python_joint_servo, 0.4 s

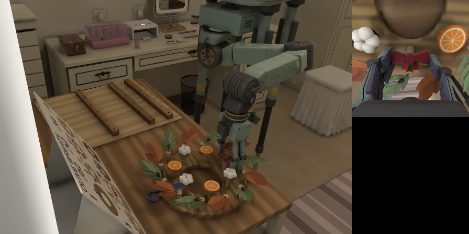R joints -93 105 88 98 75 90 -164, 603 351 64, 0 0 -100, -36 -93 -1, 65. Torso joints 589. Base. Camera 1293 723 672, -65 -55 -52, -67 74 5
arm.servo_j([-1.631, 1.834, 1.537, 1.718, 1.310, 1.563, -2.868])
arm.gripper.move(0.065)
torso.move(0.589)
base.move(0.000, 0.000, 0.000)

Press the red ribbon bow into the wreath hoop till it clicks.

arm.servo_j([-1.628, 1.844, 1.528, 1.711, 1.301, 1.573, -2.865])
arm.gripper.move(0.079)
